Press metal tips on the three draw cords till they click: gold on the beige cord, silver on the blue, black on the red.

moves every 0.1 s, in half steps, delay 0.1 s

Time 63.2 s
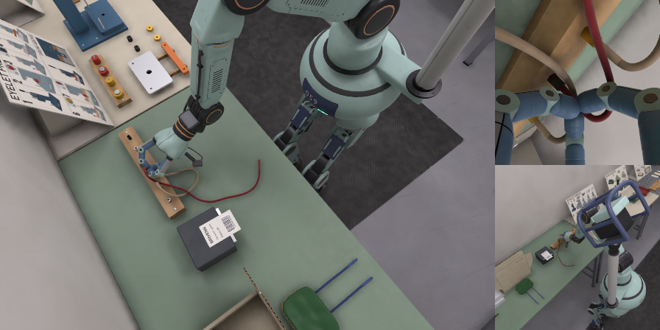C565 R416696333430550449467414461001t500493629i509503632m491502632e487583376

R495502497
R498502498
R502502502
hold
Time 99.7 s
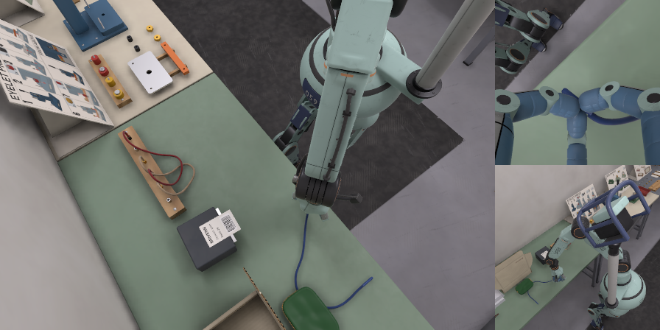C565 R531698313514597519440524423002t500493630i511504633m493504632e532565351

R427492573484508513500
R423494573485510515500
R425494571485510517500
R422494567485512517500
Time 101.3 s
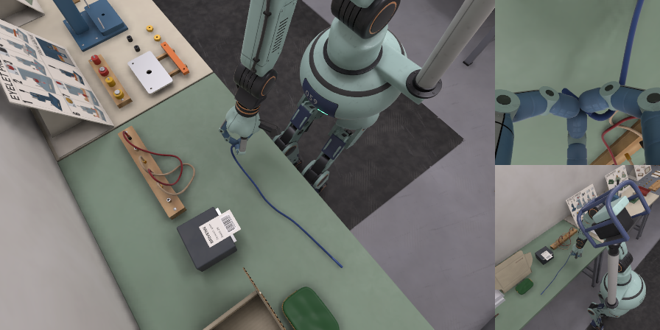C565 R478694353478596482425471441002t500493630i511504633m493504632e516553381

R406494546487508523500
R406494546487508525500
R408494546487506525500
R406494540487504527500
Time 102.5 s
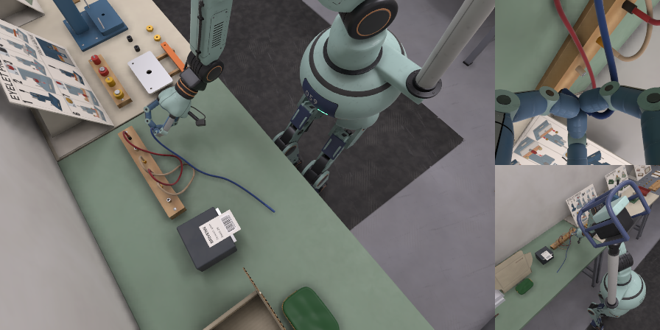C565 R416691362433558454458419460002t500493630i511504633m493504632e487573392

R455510471494496509500
R466510474t500513491
R475510481i480490481
R483508485
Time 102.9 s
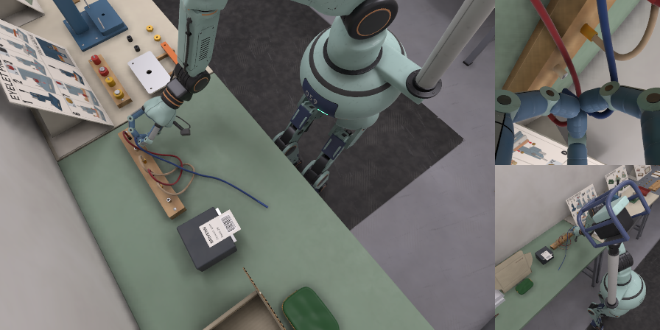C565 R405693356430550449466414462002t500493630i511504633m493504632e481581391

R488506490m521488480
R493502495
hold
hold
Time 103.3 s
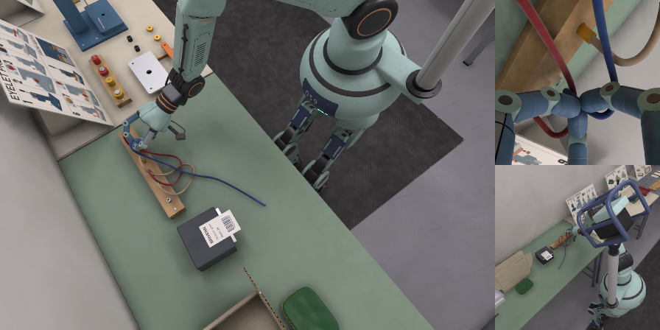C565 R402694354430550449466414462001t500494630i511505633m493504633e480583390

R500500500
hold
hold
R500504500498502498500
R500508500493504497500
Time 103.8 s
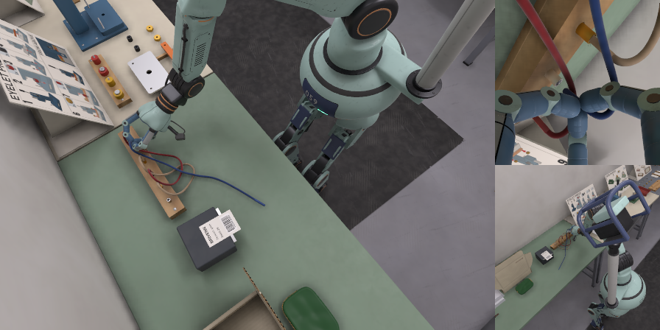C565 R402694353430550449466414462001t500494630i511505633m493504633e480583390

R500508500
R502506500
R504506501
R504506501
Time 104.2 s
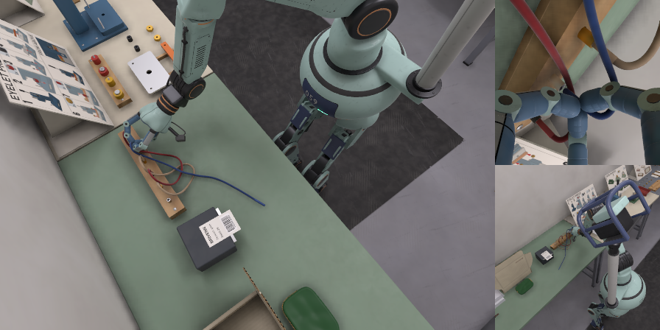C565 R402696353430549449464413465001t500494630i511505633m493504633e479585389

R496504499
R489500498
R498500500
R507502503
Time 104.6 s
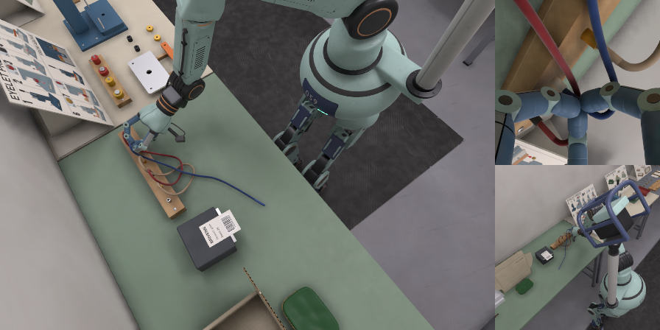C565 R402697353430550449464413465001t500494630i511505633m493504633e479586389

R502502500
R493502497
R496502499
R500504502
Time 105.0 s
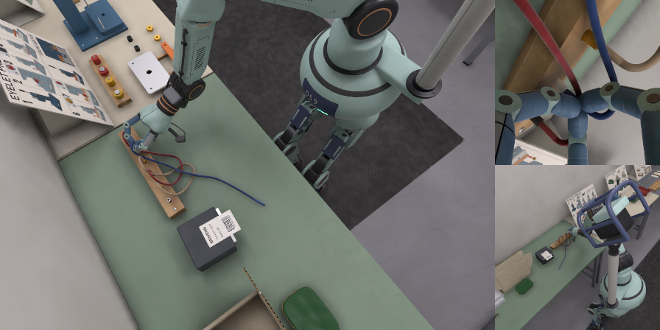C565 R402697353430549449464413465001t500494630i510505633m493504633e479586389

hold
R500502500
hold
hold
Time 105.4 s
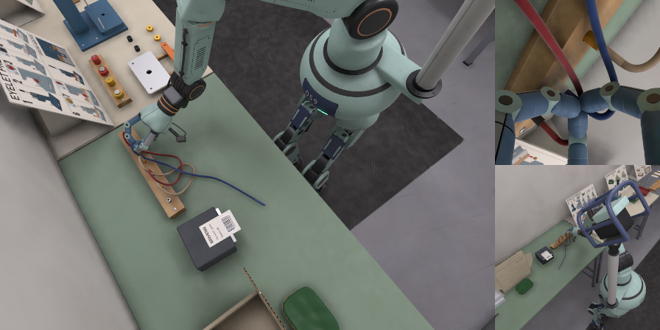C565 R402697353430549449464413465001t500494630i510505633m493504633e479586389

hold
hold
R500500500505500493500
R500500502508500488500t500510493i482491485m519489484
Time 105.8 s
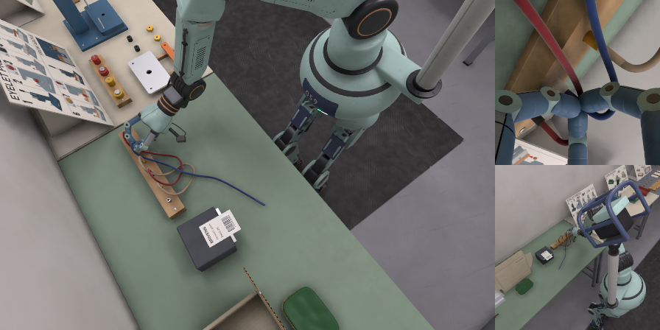C565 R402697353430549449464413465001t500494630i510505633m493504633e479586389

R502500502511500483500t500509494i484492487m517490486
R502500502514500481500t500508495i486493488m515491488
R500500500514500481500t500507495i487494489m514491489
R500502500512500481500t500504498i491496493m510494493
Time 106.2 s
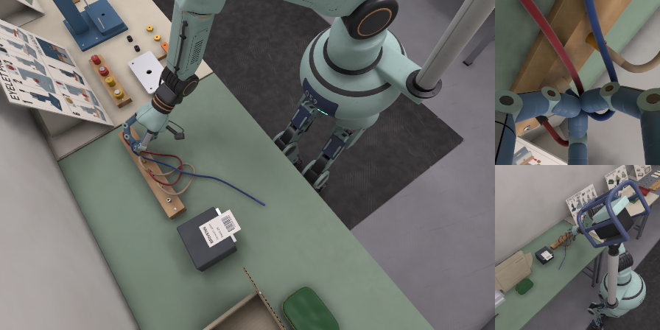C565 R403697354437563454453422457001t500494631i510505633m493505633e481581389

R500502500508500488500t500504497
Ri490495493m511493492
Rt500505496i489495492m512492491
hold
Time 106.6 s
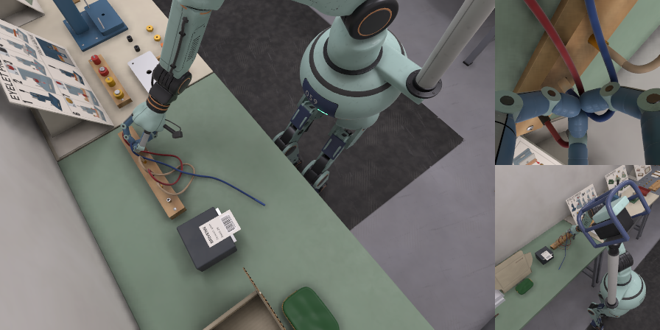C565 R403697354442569457448428454001t500494631i510505633m493505633e483579389

Rt500507495i487494490m514491489
R502508500499500504500t500511491i481490483m520488482
R502514502497500507500t500513489i479489480m522487479
R500518502
R500518502
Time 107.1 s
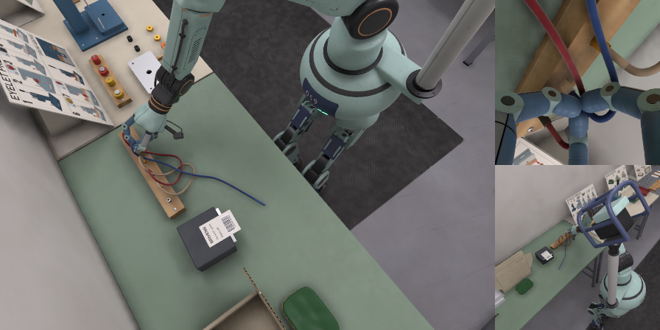C565 R403698354440567456450426455001t500495631i510505633m493505633e482580389

R500518502
R500518500
R500516500
R500512500
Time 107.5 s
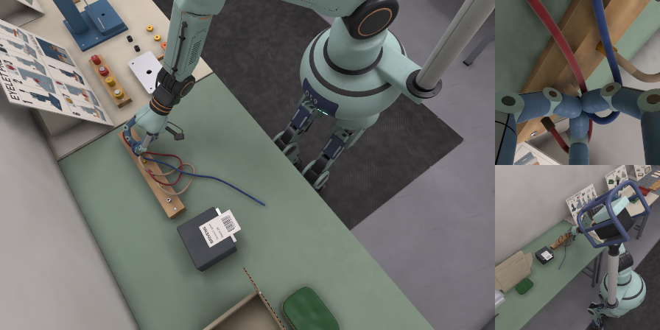C565 R403700354440567456450426455001t500495631i510506633m493506633e481582389

hold
R500514500
hold
hold
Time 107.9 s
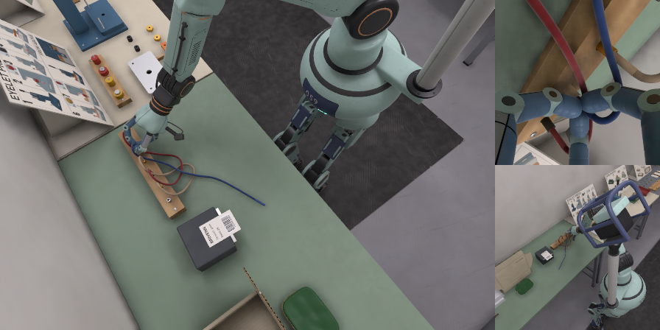C565 R403700354440567456451426455001t500496631i510506633m493506633e481582389

R500504500500500500500
R502504502t500508493i483491486m517489485
Rt500495498i496498494m502497494
R502502502t500487502i505503499m492503499
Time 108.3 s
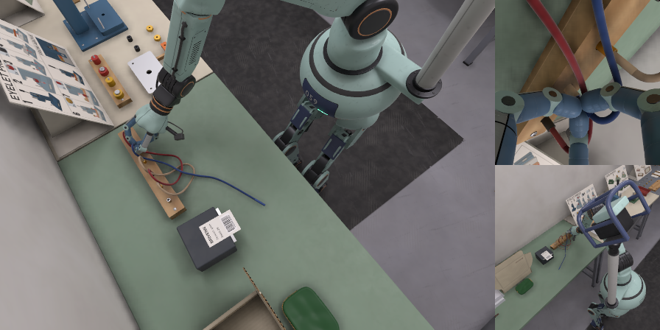C565 R403700354440566456451425455001t500495631i510505633m493505633e482582389

Rt500487502i506504500m490504500
Ri507504501m491505501
R500498500i503502501m496503501
Ri501501500m499501500
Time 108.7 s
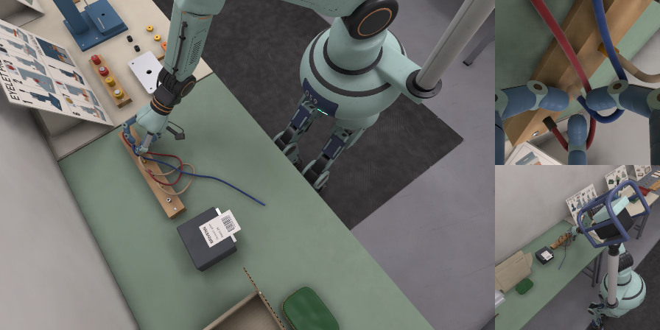C565 R403700355440567456451426455020t500483632i516509633m484509633e482582389

Rt500499500
Rt500499500
R500500500
R505494505
R512488510t500499501
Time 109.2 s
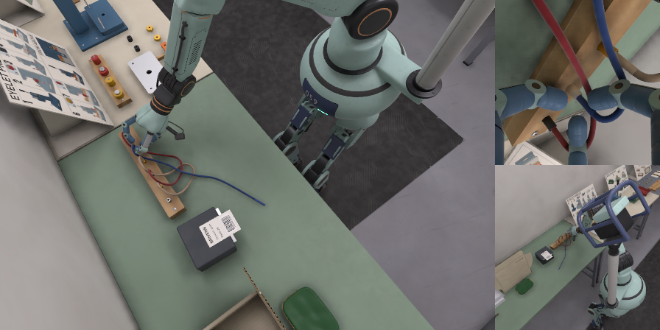C565 R403700355440567456451426455021t500482632i516509633m484510633e482582389

R522480516t500500501
R530476518500500498500
R541476512501504494500t500501500
R551480501501510487500
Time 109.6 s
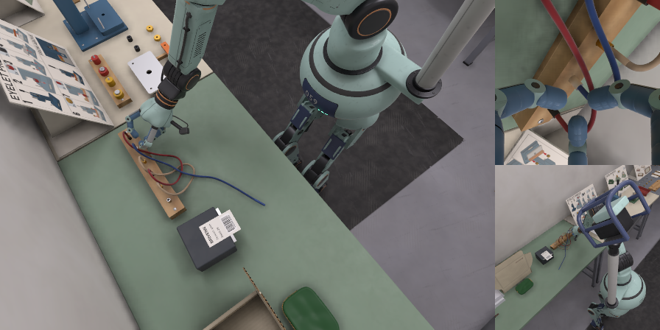C565 R408696358440567456450426455022t500481633i516509633m484510633e485576391

R565486486502516481500
R576490472501522475500
R587494459502528469500
R592498452501530465500
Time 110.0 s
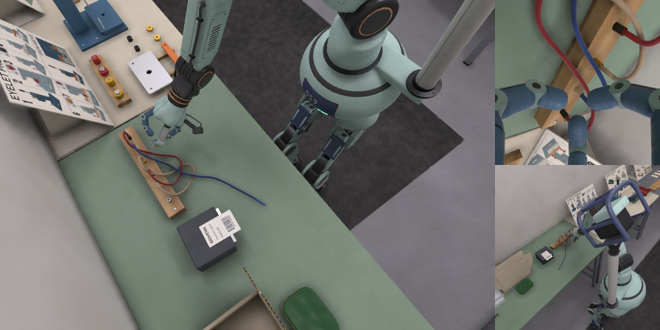C565 R419693356443573462439432460021t500482633i516509633m484510633e493567387

R596500449500530463500
R592500450500530463500
R580500454501528467500
R568500463500524471500
